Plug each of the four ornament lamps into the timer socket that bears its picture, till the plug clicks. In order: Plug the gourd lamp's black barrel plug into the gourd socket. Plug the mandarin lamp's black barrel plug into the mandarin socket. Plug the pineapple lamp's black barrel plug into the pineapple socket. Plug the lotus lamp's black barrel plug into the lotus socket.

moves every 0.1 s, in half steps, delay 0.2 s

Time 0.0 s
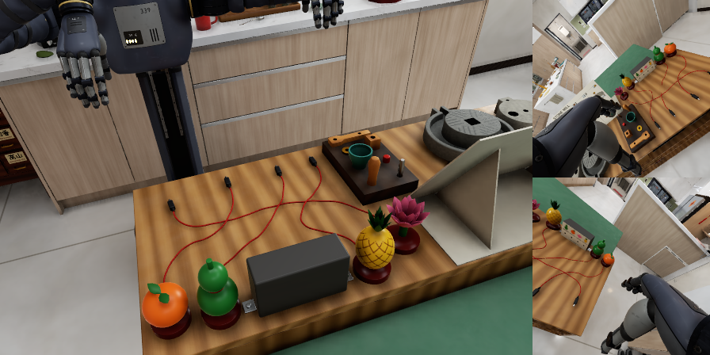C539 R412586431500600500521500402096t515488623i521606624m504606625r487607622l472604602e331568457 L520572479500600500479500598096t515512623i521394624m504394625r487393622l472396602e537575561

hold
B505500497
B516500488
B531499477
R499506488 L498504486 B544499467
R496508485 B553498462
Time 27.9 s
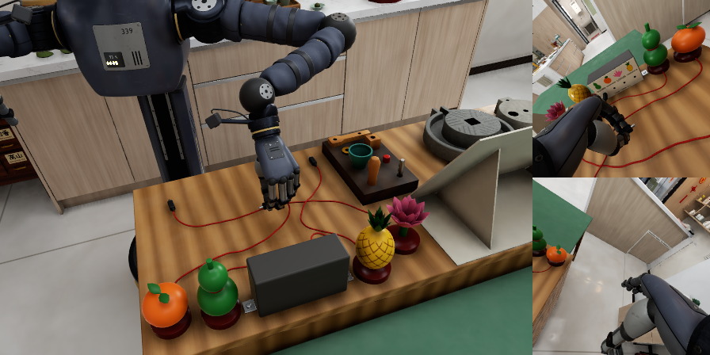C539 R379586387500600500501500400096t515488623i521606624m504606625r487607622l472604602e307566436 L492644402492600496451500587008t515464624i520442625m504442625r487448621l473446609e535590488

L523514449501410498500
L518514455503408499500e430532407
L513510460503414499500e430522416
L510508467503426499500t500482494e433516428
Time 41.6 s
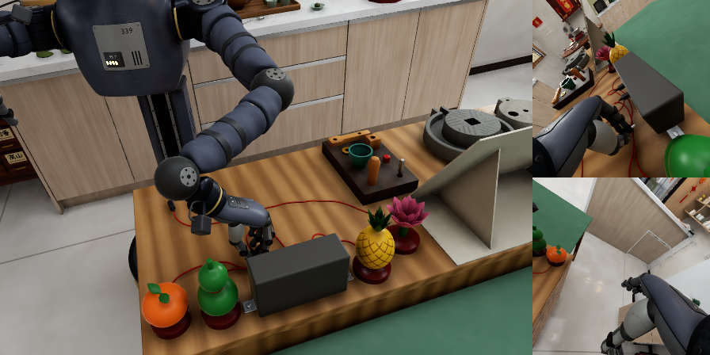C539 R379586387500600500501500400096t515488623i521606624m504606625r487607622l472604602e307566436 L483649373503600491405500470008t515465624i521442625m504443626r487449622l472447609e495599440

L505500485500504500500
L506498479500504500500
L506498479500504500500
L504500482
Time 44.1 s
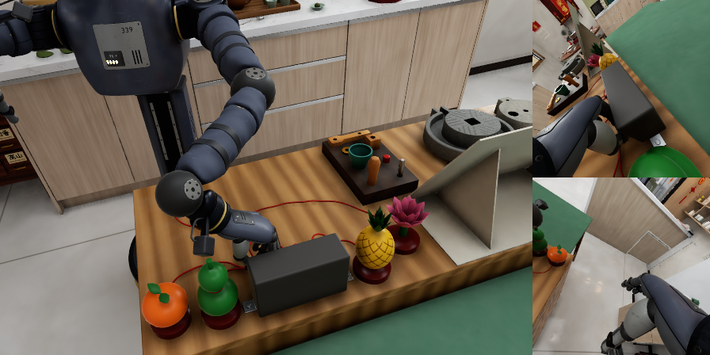C539 R379585389500600500501500400096t515488623i521606624m504606625r487607622l472604602e307566436 L486649364502600493404500472006t512463623i520442626m506442627r487448623l473448609e486596435

hold
L503500477
L501500485
R504506488 L500500496
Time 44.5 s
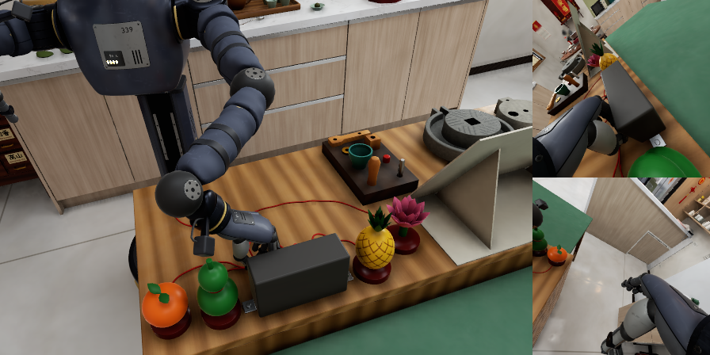C539 R379585389500600500501500400096t515488623i521606624m504606625r487607622l472604602e307566436 L486649364503600493404501472006t511463623i521442626m504442627r487449622l473449609e485596435

L499500502
L497500505
L497500505
L496500504
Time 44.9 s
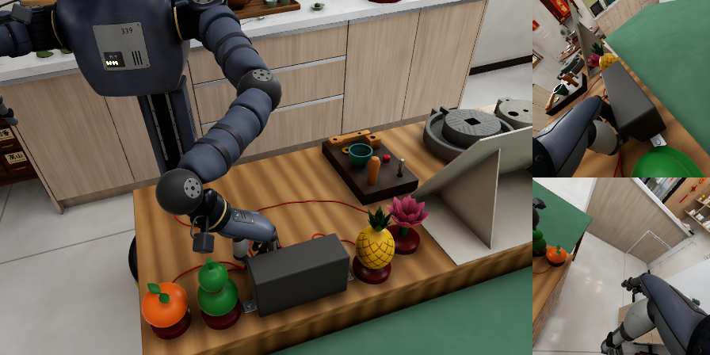C539 R379586387500600500501500400096t515488623i521606624m504606625r487607622l472604602e307566436 L486649364503600491404500473006t513463623i522442626m504442627r487450622l473449609e488597436

L497500505
L498500504
R501498503 Lt507458476i497526488
R501498503 Lt505469485i498517492m500508495r500497500l498494501
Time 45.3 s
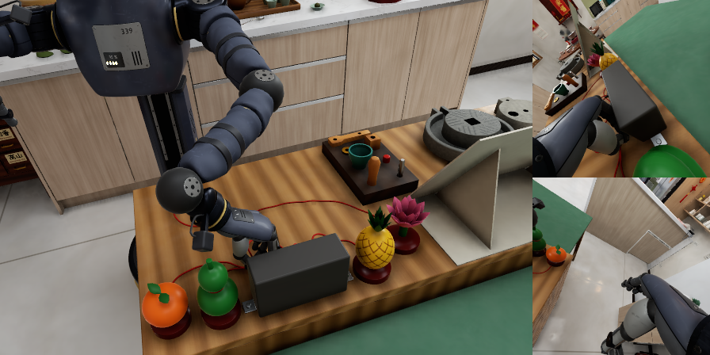C539 R379586387500600500501500400096t515488623i521606624m504606625r487607622l472604602e307566436 L485649365503600491404500473006t514463624i522442626m504443627r487451622l473449609e490597437

L499500502t502495497i499498498m500492499r499488501l498487501
Lt501516501i500485500m500486499r498477501l499477500
L499498502t501521501i500483499m501488499r500475500l501480499
R497500501 L498492504t500521501i499485500m500488499r501484499
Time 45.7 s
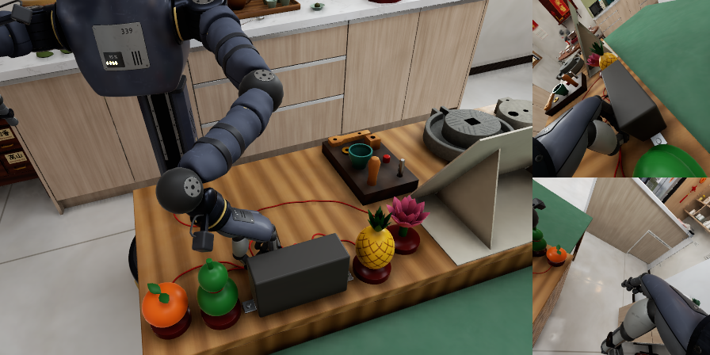C539 R379586387500600500501500400096t515488623i521606624m504606625r487607622l472604602e307566436 L485649365502600491404500473010t514463623i522439625m504438626r487444622l471440610e489597437

L495484506t500508500i499494499m500494499r502494499l501494499
L490472515500502500500t500501500i499499500r501499500
L481462524500506500500i500501500e525482508
L469460536500520500500e538470512
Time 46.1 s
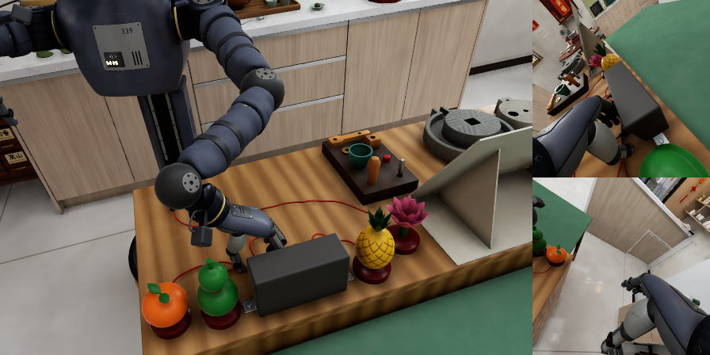C539 R379586387500600500501500400096t515488623i521606624m504606625r487607622l472604602e307566436 L485647366502600491404500473044t515483624i521423625m504425625r488424622l472423609e490597437

L456464547500538500500t500499500e552462521
L447474556500560500500e560450528
L444484559502576501500e563456536
L443492561502588501500e558476540
